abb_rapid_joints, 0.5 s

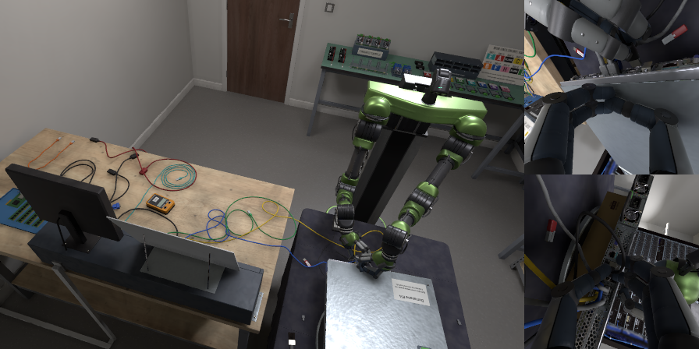R joints 6 12 112 20 -86 -55, 669 -142 915, 71 68 -19, -11 37 92, 2, tips 0 -9 143, 12 15 146, -12 5 144. L joints -28 63 45 -14 -96 -81, 729 -167 938, 6 -53 -85, 38 80 -47, 0, tips 0 0 126, 12 -5 128, -12 -3 130. Torso joints 480. Base. Camera 1465 -524 2107, -70 -11 -70, -24 97 8
T_ROB_R: MoveAbsJ [6.1,12.4,111.6,20.1,-85.6,-55.4], vmax, fine, tool0;
T_ROB_R: g_MoveTo 2.2;
T_ROB_R: Set_thumb [0.0,-9.2,142.5];
T_ROB_R: Set_index [11.5,14.6,146.4];
T_ROB_R: Set_middle [-11.5,5.5,144.3];
T_ROB_L: MoveAbsJ [-28.2,63.4,45.3,-13.6,-96.2,-81.3], vmax, fine, tool0;
T_ROB_L: g_MoveTo 0.0;
T_ROB_L: Set_thumb [0.0,0.3,125.5];
T_ROB_L: Set_index [11.5,-4.8,128.1];
T_ROB_L: Set_middle [-11.5,-2.8,129.7];
Set_torso [479.5];
Set_base [0.0,0.0,0.0];

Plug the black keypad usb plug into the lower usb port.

T_ROB_R: MoveAbsJ [-3.0,8.8,117.1,0.4,-85.0,-34.8], vmax, fine, tool0;
T_ROB_R: g_MoveTo 0.0;
T_ROB_R: Set_thumb [0.0,0.3,138.2];
T_ROB_R: Set_index [11.5,14.5,146.5];
T_ROB_R: Set_middle [-11.5,-13.6,133.0];
T_ROB_L: MoveAbsJ [-28.2,62.8,45.3,-13.6,-95.8,-81.4], vmax, fine, tool0;
T_ROB_L: Set_thumb [0.0,-1.8,124.9];
T_ROB_L: Set_index [11.5,1.5,127.0];
T_ROB_L: Set_middle [-11.5,0.1,127.8];
Set_base [-0.1,0.0,0.0];
